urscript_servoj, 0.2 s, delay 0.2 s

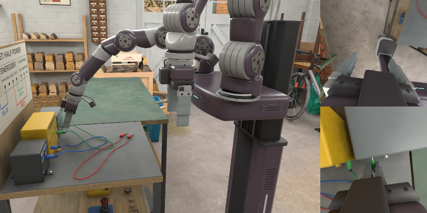R joints 10 75 8 52 10 25 -21, 654 -274 60, 33 2 -94, 5 -100 0, 13. L joints 29 -1 13 133 0 36 -29, 276 308 303, 0 0 -100, 0 -100 0, 94. Torso joints 796. Base. Camera 427 898 517, -17 -94 -31, -98 17 2
servoj([0.1706, 1.3144, 0.1478, 0.9154, 0.1800, 0.4402, -0.3677]) # right
rq_move(221) # right
servoj([0.5047, -0.0260, 0.2243, 2.3241, 0.0006, 0.6202, -0.5052]) # left
rq_move(0) # left
set_torso([0.796])
set_base([0.000, 0.000, 0.0000])

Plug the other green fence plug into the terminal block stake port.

servoj([0.1656, 1.3864, 0.0968, 0.8250, 0.1562, 0.5034, -0.3361]) # right
rq_move(254) # right
servoj([0.5023, -0.0220, 0.2244, 2.3202, -0.0003, 0.6210, -0.5021]) # left
set_base([0.000, 0.000, -0.0001])
